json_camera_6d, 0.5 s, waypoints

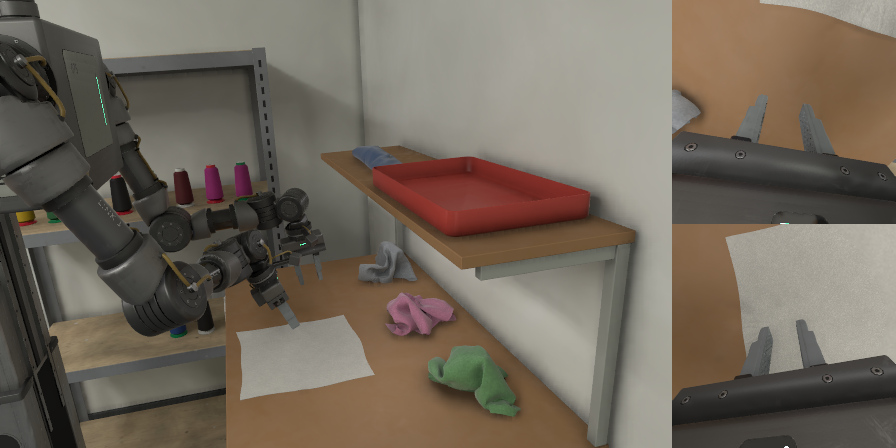R -104 225 1135, 46 82 35, 30 22 -93, 30. L -69 143 1291, 20 92 33, -96 26 -14, 40. Base. Camera 592, -7 -95 -30
{"right": {"position": [-0.104, 0.225, 1.135], "rotation": [0.836, -0.530, 0.138, 0.296, 0.225, -0.928], "gripper": 0.030}, "left": {"position": [-0.069, 0.143, 1.291], "rotation": [0.216, 0.283, -0.935, -0.956, 0.255, -0.144], "gripper": 0.040}, "base": [0.000, 0.000, 0.000]}

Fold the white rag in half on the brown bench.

{"right": {"position": [-0.054, 0.237, 1.058], "rotation": [0.569, -0.476, 0.671, 0.750, -0.035, -0.660], "gripper": 0.033}, "left": {"position": [-0.049, 0.156, 1.273], "rotation": [0.217, 0.280, -0.935, -0.963, 0.219, -0.157], "gripper": 0.040}, "base": [0.000, 0.000, 0.000]}
